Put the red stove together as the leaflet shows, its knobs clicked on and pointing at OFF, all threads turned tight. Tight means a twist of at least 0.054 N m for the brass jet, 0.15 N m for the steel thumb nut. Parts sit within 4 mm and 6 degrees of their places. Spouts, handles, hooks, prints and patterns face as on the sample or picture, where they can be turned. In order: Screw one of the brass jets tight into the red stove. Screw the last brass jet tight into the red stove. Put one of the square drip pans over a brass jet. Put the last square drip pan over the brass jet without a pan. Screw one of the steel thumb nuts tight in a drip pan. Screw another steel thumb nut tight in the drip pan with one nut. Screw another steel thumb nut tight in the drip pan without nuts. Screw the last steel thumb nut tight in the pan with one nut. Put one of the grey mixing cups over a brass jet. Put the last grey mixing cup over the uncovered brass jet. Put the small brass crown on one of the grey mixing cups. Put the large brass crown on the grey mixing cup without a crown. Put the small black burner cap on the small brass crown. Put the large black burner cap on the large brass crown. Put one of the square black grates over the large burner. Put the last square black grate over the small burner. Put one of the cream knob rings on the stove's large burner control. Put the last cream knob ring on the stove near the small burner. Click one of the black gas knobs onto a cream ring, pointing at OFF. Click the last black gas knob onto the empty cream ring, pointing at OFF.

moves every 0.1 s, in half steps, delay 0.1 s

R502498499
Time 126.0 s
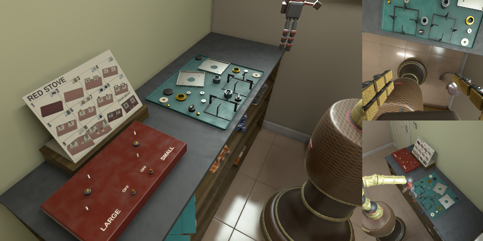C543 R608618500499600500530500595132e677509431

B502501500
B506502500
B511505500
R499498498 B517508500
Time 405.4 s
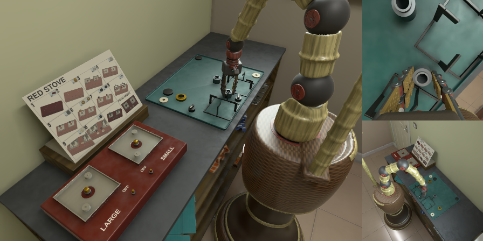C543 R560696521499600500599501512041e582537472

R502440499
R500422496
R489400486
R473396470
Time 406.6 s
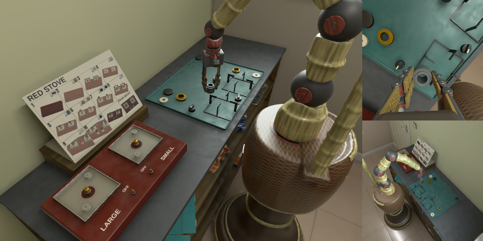C543 R528667492500600501599500512041e580521442

R404492408
R404492408
R404492408
R404492408
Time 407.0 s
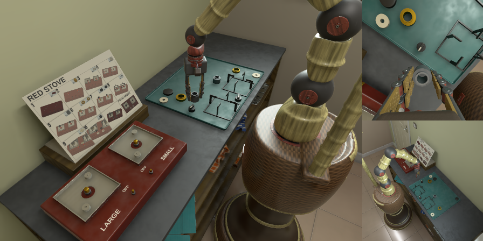C543 R508666473500600501599500512041e572522436

R407492409
R407492409
R405492410
R404492408
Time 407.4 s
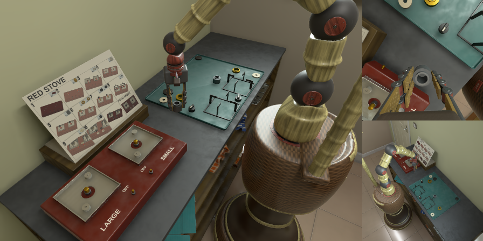C543 R488665453500600501599500512041e562524430

R404492408
R406492412
R411496416
R416502422
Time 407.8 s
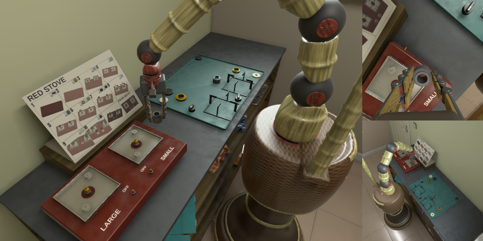C543 R468663434500600501599500512041e550529423

R430508432
R441514444
R460524461
R474528476
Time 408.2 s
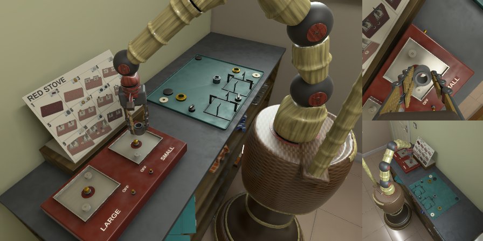C543 R452665419500600500599500512041e539535417

R488524488
R498514497
R503504501
hold
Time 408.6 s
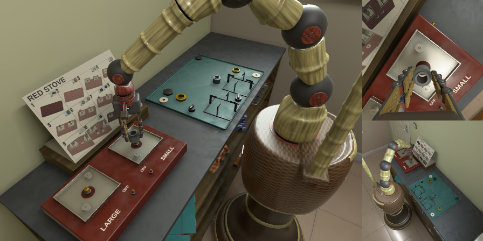C543 R449671416499600500599501512041e535539416

hold
hold
hold
R504496502
R505496504
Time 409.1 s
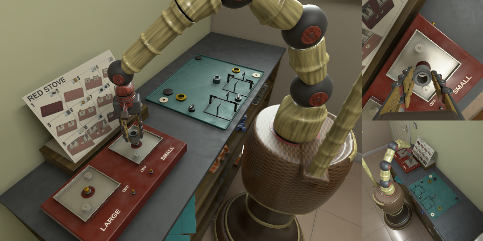C543 R449671416499600500599501512041e535539416

hold
hold
hold
R503502501
R503510501
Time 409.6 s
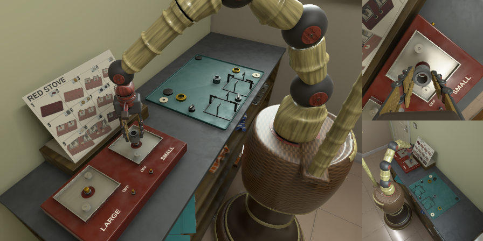C543 R449671416499600500599501512041e535539416

R504516502
R504518502
R504518502
R503516501
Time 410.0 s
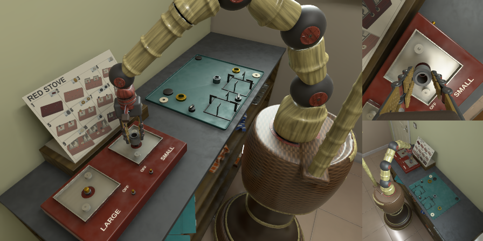C543 R449675416499600500599501512041e533541416

R503514501
R503512501
R503508501
R503502501
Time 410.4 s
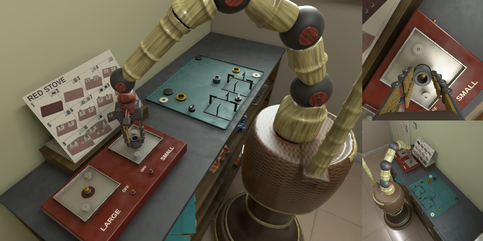C543 R449679416499600500599501512041e532543416

R503500501
hold
hold
R503498501500500500512
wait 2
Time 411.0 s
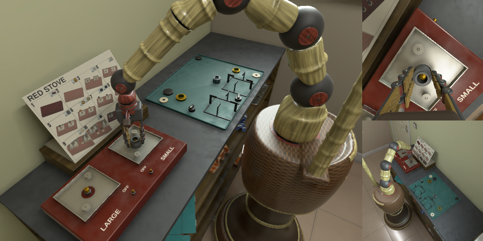C543 R449680416499600500599501512041e531543416

hold
hold
hold
hold
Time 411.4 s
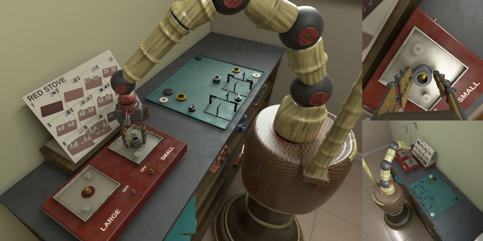C543 R449680416499600500599501512053e531543416

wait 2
R503482501
R504464502500500500506
R506440506500498500500
R515428517500494500500
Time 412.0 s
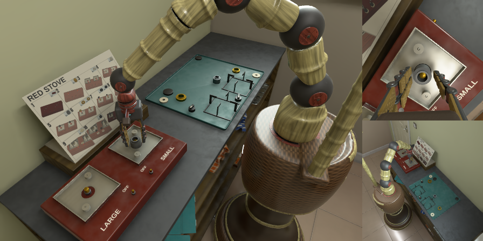C543 R449677416499600500599501512053e533541416

R537436550500488500500
R563456586500484500500
R577478606499482498500
R579490609499482498500
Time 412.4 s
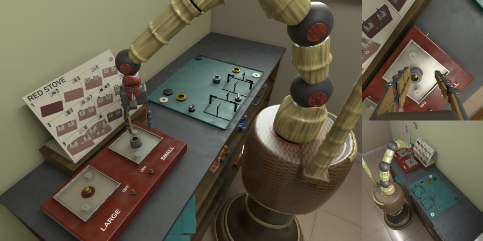C543 R456665426499600500598501520059e542533420

R579500609502482499500
R579504609502482499500
R579504609502480499500
R579504609502480499500
